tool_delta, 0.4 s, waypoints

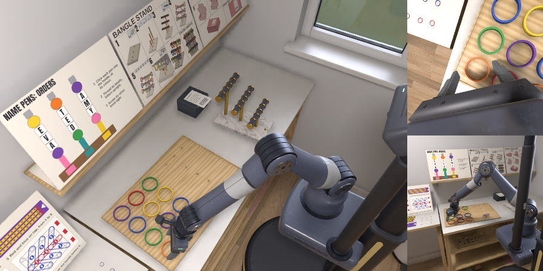R -118 1225 500, -38 92 -3, -8 0 100, 79. Base. Camera 2078, 0 77 64, 100 0 0

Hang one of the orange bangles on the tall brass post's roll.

R489503530500500500500 B500500500
